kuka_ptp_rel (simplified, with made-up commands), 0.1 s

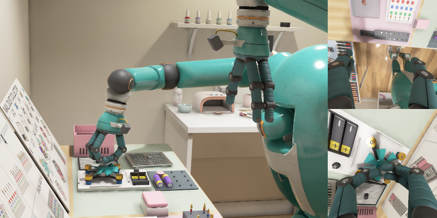R joints 89 53 -59 91 75 -84 31, 590 -151 59, 19 7 -98, 89 41 20, 2, tips 0 -11 130, 12 4 130, -12 12 132. L joints 115 94 -56 114 -60 111 -35, 384 302 318, 0 0 -100, 0 -100 0, 126, tips 0 75 145, 12 -74 147, -12 -74 147. Torso joints 419. Base. Camera 746 1070 481, -25 -95 -21, -97 25 4

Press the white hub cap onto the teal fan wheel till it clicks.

R: GRIP(0.0)
